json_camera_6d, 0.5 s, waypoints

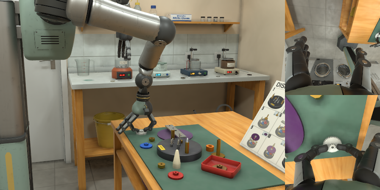R -6 165 1348, -5 98 20, -96 1 -28, 19, tips 0 -20 128, 23 103 129, 0 17 131, -23 102 129. L -92 -215 1664, -1 98 22, 28 21 -94, 126, tips 0 76 145, 23 -74 147, 0 -74 147, -23 -74 147. Base. Camera 1320, 1 -98 -22
{"right": {"position": [-0.006, 0.165, 1.348], "rotation": [0.272, 0.209, -0.939, -0.961, 0.008, -0.277], "gripper": 0.019, "thumb": [0.000, -0.020, 0.128], "index": [0.023, 0.103, 0.129], "middle": [0.000, 0.017, 0.131], "ring": [-0.023, 0.102, 0.129]}, "left": {"position": [-0.092, -0.215, 1.664], "rotation": [0.960, -0.053, 0.275, 0.280, 0.210, -0.937], "gripper": 0.126, "thumb": [0.000, 0.076, 0.145], "index": [0.023, -0.074, 0.147], "middle": [0.000, -0.074, 0.147], "ring": [-0.023, -0.074, 0.147]}, "base": [0.000, 0.000, 0.000]}

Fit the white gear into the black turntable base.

{"right": {"position": [-0.007, 0.167, 1.348], "rotation": [0.278, 0.205, -0.939, -0.959, 0.006, -0.283], "gripper": 0.012, "thumb": [0.000, -0.018, 0.130], "index": [0.023, 0.103, 0.129], "middle": [0.000, 0.012, 0.130], "ring": [-0.023, 0.102, 0.130]}, "left": {"position": [-0.092, -0.215, 1.664], "rotation": [0.960, -0.054, 0.275, 0.280, 0.211, -0.936], "gripper": 0.126, "thumb": [0.000, 0.076, 0.145], "index": [0.023, -0.074, 0.147], "middle": [0.000, -0.074, 0.147], "ring": [-0.023, -0.074, 0.147]}, "base": [0.000, 0.000, 0.000]}
